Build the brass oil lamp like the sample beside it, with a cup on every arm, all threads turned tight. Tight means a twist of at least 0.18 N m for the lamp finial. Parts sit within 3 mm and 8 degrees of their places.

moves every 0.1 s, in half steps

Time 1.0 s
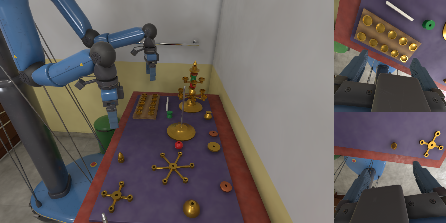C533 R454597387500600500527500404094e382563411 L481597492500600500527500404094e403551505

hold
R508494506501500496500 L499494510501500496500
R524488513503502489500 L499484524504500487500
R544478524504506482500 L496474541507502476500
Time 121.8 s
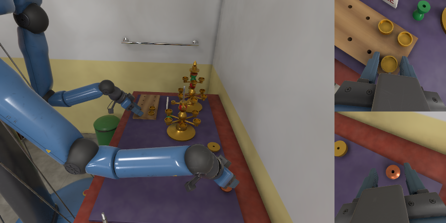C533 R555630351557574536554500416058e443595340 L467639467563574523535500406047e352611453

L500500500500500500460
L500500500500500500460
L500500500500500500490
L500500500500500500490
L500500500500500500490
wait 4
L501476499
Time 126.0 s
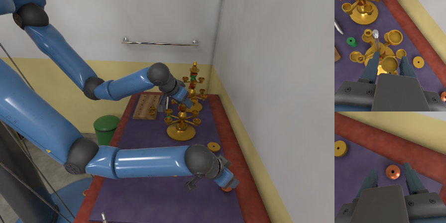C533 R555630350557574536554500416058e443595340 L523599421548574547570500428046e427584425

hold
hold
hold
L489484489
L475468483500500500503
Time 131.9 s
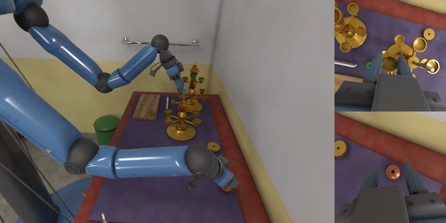C533 R555630350557574536554500416058e443595340 L523594445546589499498500400035e430588449

L514496475499508499500
hold
hold
hold
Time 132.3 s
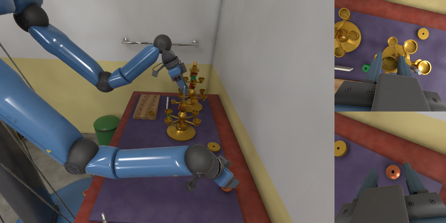C533 R555630351557574536554500416058e443595340 L525594442547588497494500400035e431587448

hold
L500506497
L501512499
L500516500
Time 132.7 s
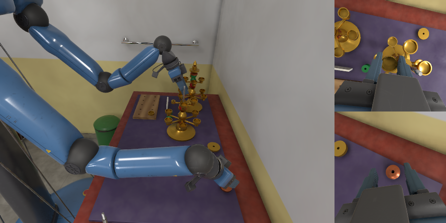C533 R555630350557574536554500416058e443595340 L525595442547588497494500400035e431587448

L499516501
L499512499
L500508500501500499511
L500504500
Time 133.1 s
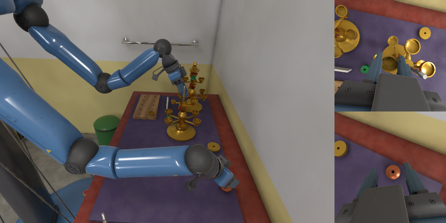C533 R555630351557574536554500416058e443595340 L525598442547588497494500400035e429588448

L499502499500500500500
hold
hold
hold
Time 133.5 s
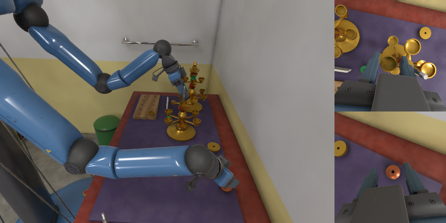C533 R555630351557574536554500416058e443595340 L525599442547588497494500400046e429588448

L489478503
L476462504
L458480514500502497503
L441512525500506494500
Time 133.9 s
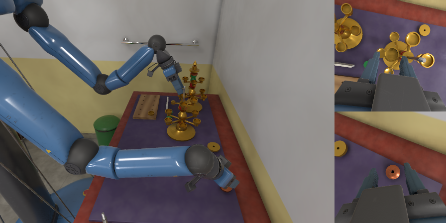C533 R555630350557574536554500416058e443595340 L520594443548588497493500400046e427590449

L432540534500508492500
L432558540499510490500
R500498500 L432566540497510489500
L434566538499510487500
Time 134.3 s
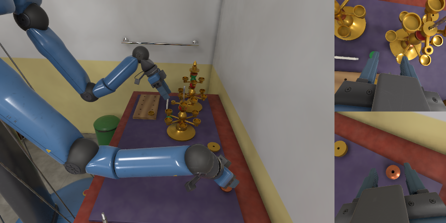C533 R555630351557574536554500416058e443595340 L503607452555583492486500401049e408603454

L432566537499510487500
L431566538499510487500
L432564540499512487500
L435562537497512489500
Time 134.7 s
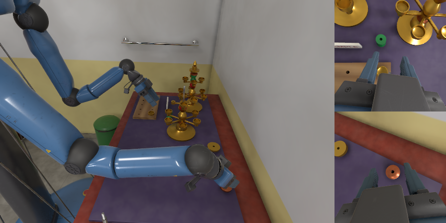C533 R555630350557574536554500416058e443595340 L488622461562577486477501403049e384611456

L446552531497508492500
L460538523499504493500
L479520510
hold
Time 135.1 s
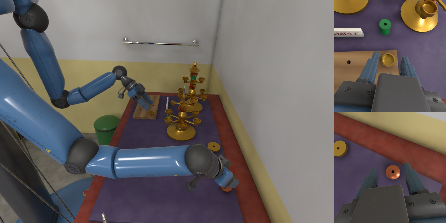C533 R555630350557574536554500416058e443595340 L481629465565574483474500403049e371613454

hold
hold
L500500500500502500500
L500504500
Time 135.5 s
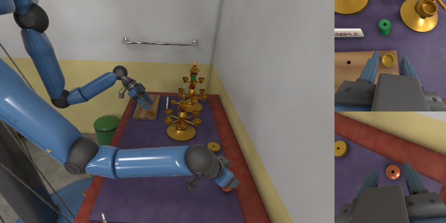C533 R555630350557574536554500416058e443595340 L481629465565574482473501404049e371613454

L506520500
L513536499
L514542497499500501500
L514540497
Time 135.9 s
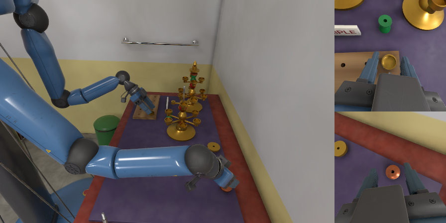C533 R555630350557574536554500416058e443595340 L483636464564574482473500404049e371613454

L508526497
L504512499
L500504500
hold
L500498500500500500460
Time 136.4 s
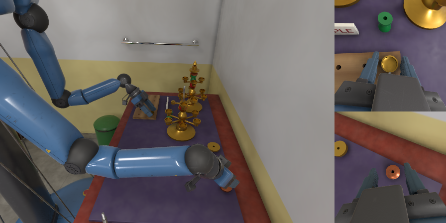C533 R555630350557574536554500416058e443595340 L485640464564574482473500404049e371613454

L500500500500500500460
L500500500500500500460
hold
L500500500500500500460
L500500500500500500490
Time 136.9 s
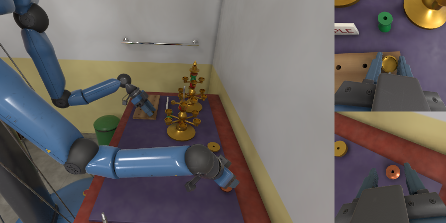C533 R555630350557574536554500416058e443595340 L485640464564575482473500404035e371613454

L500500500500500500490
L500500500500500500490
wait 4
L501476499
L501452496
L508438489
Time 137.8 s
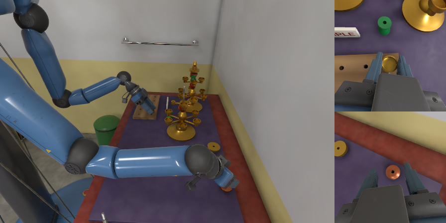C533 R555630350557574536554500416058e443595340 L485635464564575482473500404035e373613454

L518428479
L528420466500502500500
L537414458500504500500
L540414452
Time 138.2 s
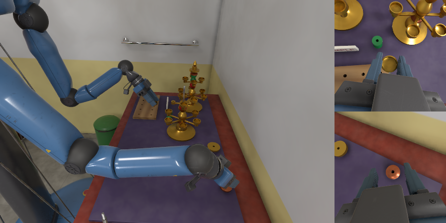C533 R555630350557574536554500416058e443595340 L491617457564575481472500404035e383611456

L542416449500502500500
L548422443
L551432438500502500500
L555444434
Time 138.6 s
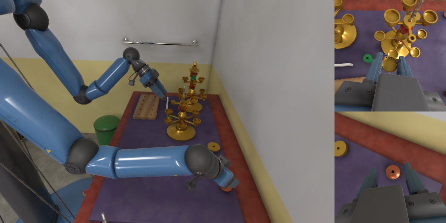C533 R555630350557574536554500416058e443595340 L501601444564575481471500404035e401606454

L558456434499498499500
L552472442499496499500
L540486455
L520494475
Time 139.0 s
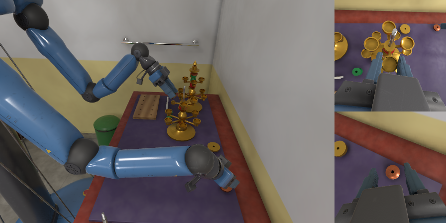C533 R555630350557574536554500416058e443595340 L511594433564575482472500404035e413601449

hold
hold
hold
L499506501
